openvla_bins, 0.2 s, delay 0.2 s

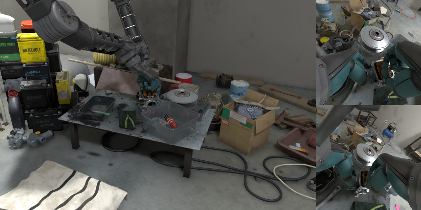R -37 -52 1277, -1 89 46, 97 12 -21, 0, tips 18 39 107, 19 51 106, 7 43 74, -10 40 66. L -41 -37 1325, -26 91 -32, -87 -37 -32, 17, tips 15 -24 124, 15 -67 125, 7 -45 62, -10 -43 56. Base. Camera 639, 2 -89 -46

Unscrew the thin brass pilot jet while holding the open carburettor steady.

129 128 128 128 66 96 0 128 129 128 128 128 128 128 128 126 128 128 126 128 128 128 128 128 128 6 128 128 128 128 128 128 128 128 128 128 128 128 128 128 128
